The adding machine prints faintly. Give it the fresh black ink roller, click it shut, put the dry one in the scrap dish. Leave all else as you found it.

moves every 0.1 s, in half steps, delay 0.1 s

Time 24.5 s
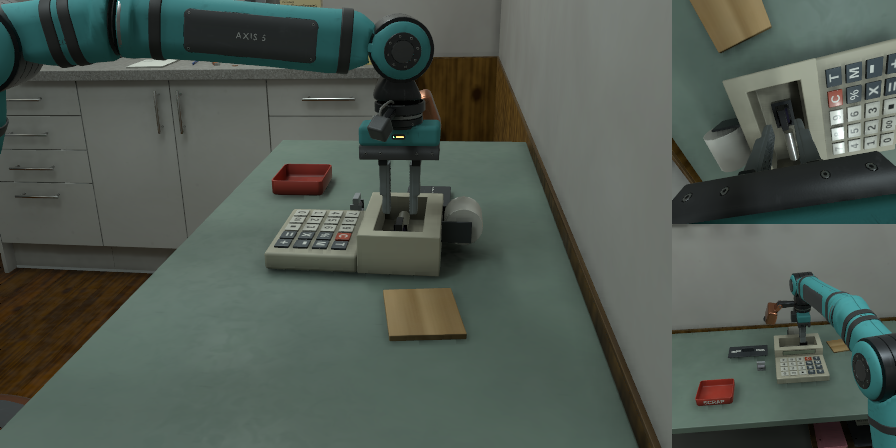C521 R520589483500600500401500516028

R536474618500500500506
R539490629
R540494635500500500500
R540496635
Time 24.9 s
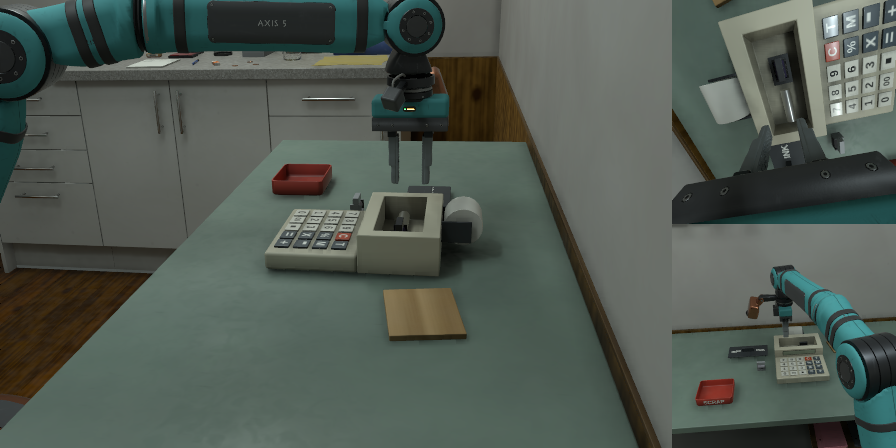C521 R526584501500600500401500516035

R540500635500500500505
R540508633
R535524624500500500503
R531548607
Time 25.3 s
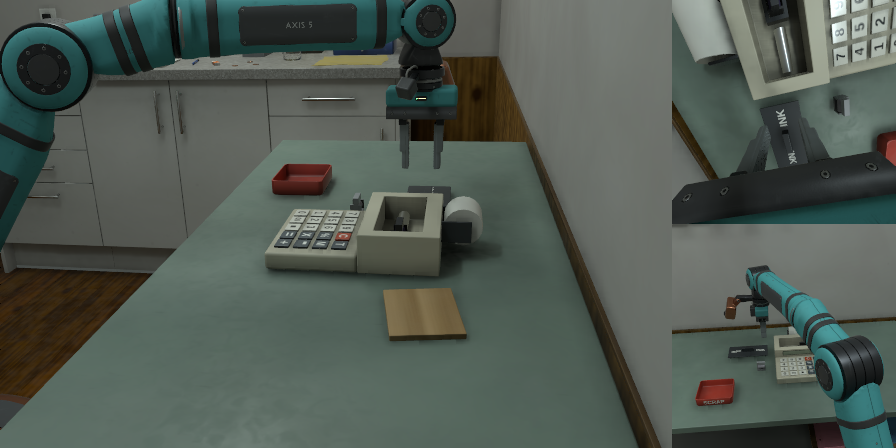C521 R532585522500600499401500516043

R525564584
R516566557
R510552532
R502528514
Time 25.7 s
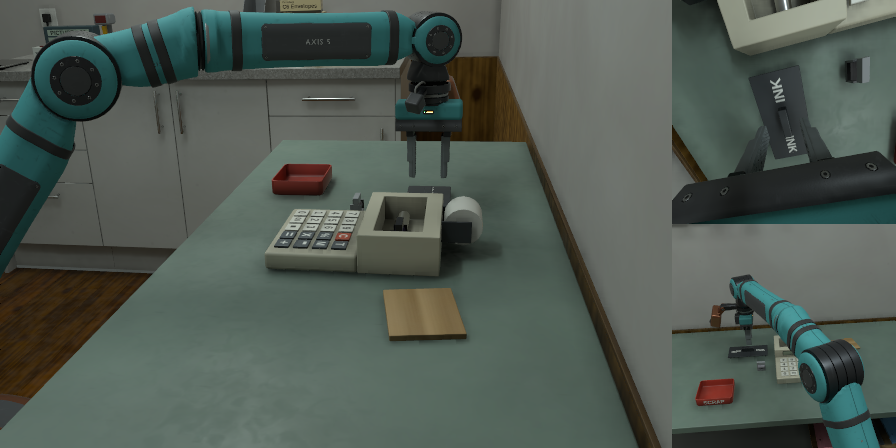C521 R537594535500600499401500516043

hold
hold
hold
R498516500
R496532499502500500500
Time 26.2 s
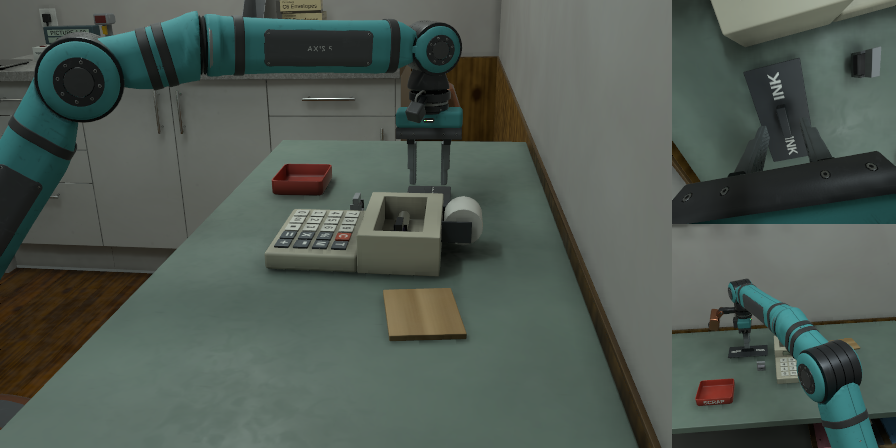C521 R537597536500600499401500516043

R496542499
R496540497
R496526497
hold
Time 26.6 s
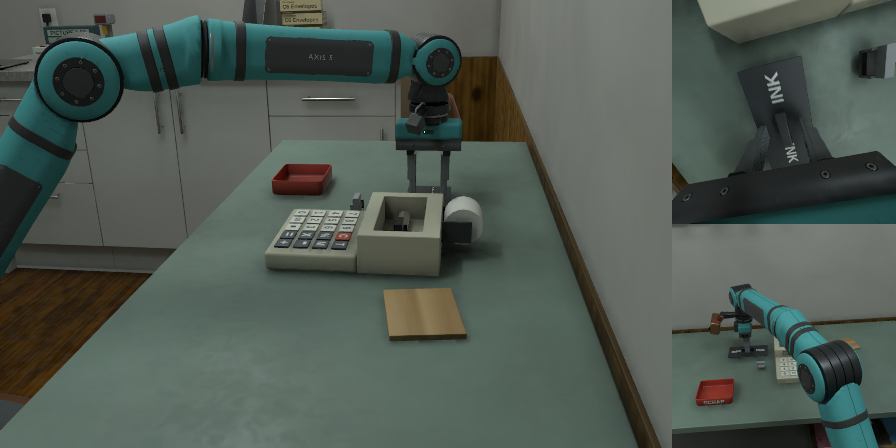C521 R537603536500600500401500516043

hold
R498498498500500498460
R498496498500500498460
R498496498500500500460
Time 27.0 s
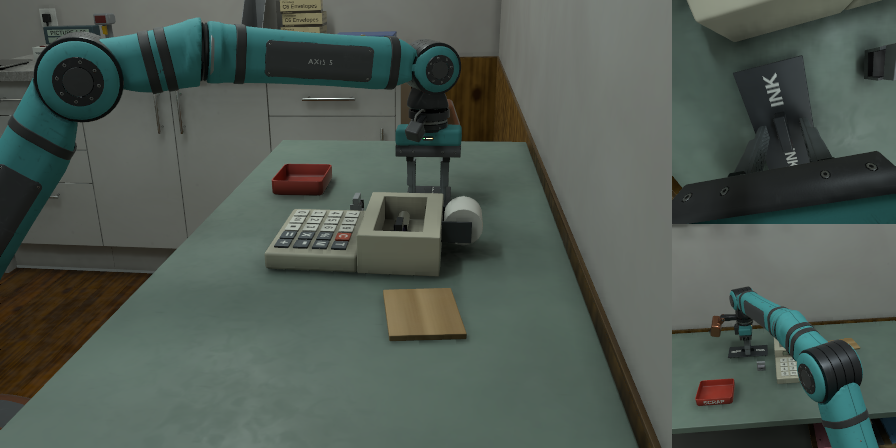C521 R537605536500600500401500516039

R498496500500500500500
hold
hold
R498476498
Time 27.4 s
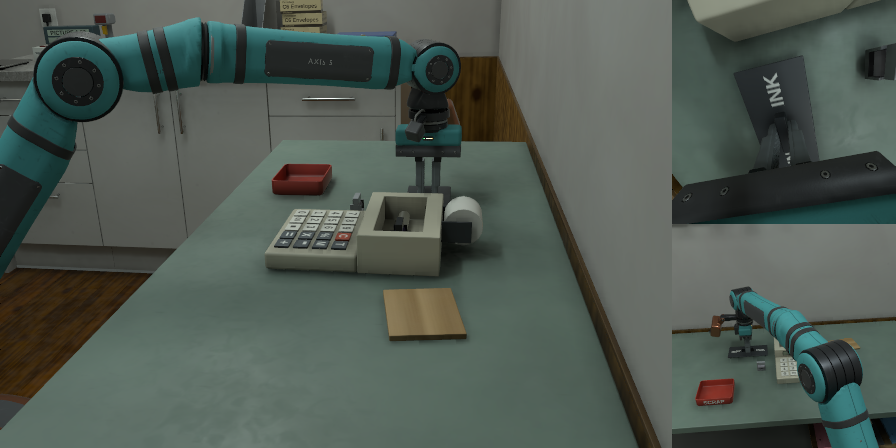C521 R537605536500600500401500516013

R498452498
R498418498
R497392494
R489386474
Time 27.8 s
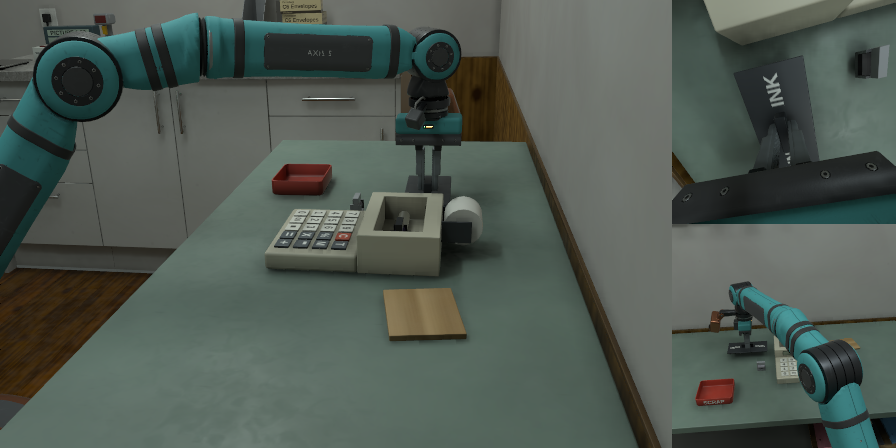C521 R537598536500600500401500516013

R481394447
R469426415
R463456390
R457480375
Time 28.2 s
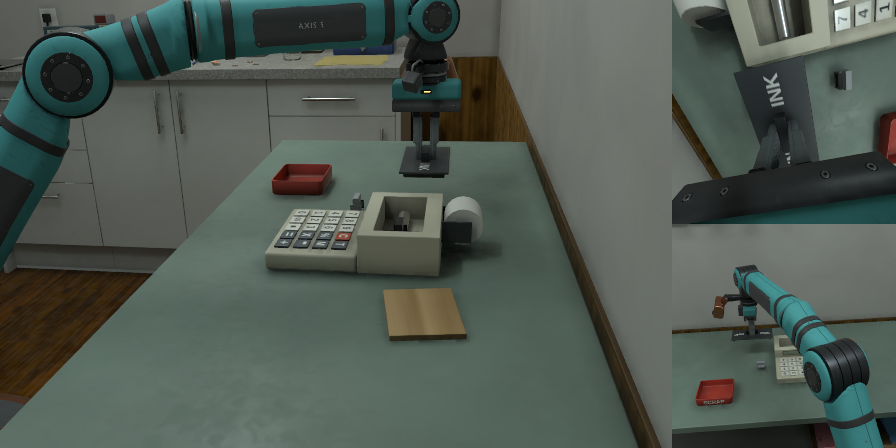C521 R533582526500600500401500516013

R456492369
R454496366
R454496366
R456500369
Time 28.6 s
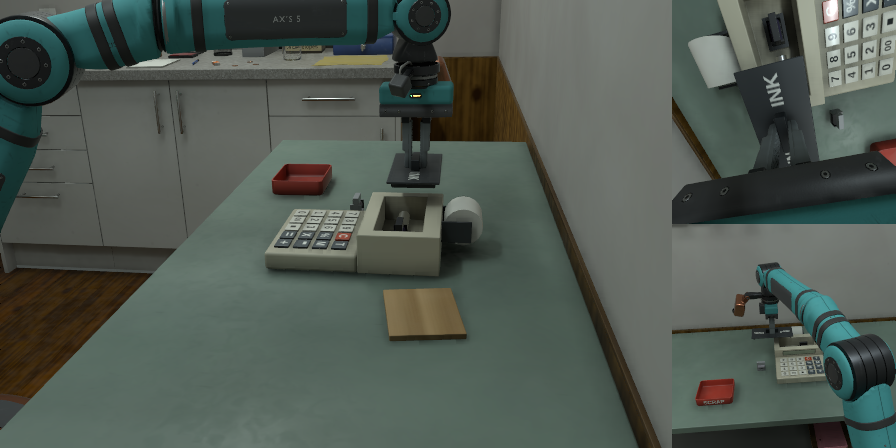C521 R528582508500600501401500516013

R459504375
R465516400
R476524428
R485522460
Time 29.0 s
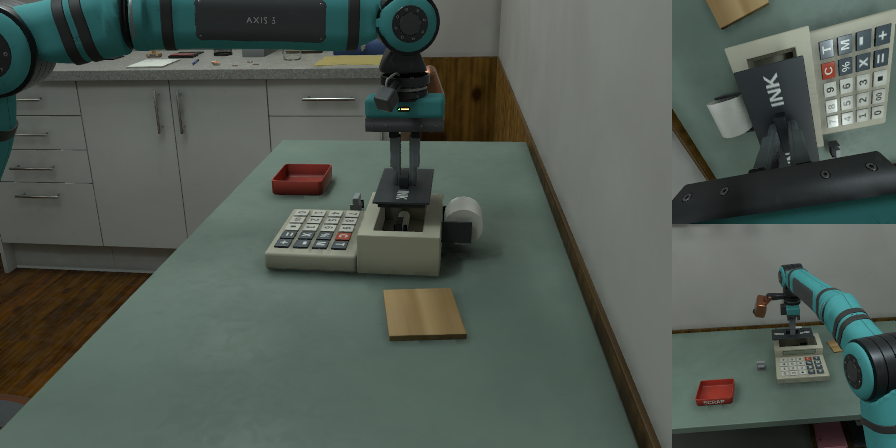C521 R522584489500600501401500516013

hold
hold
hold
hold
R496508497
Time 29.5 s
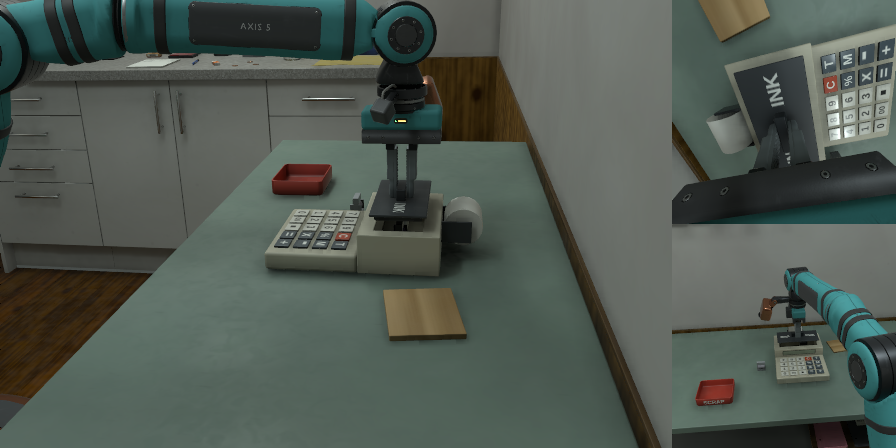C521 R521586487500600500401500516013

R496520497
R496528497
R498530500
R498528500
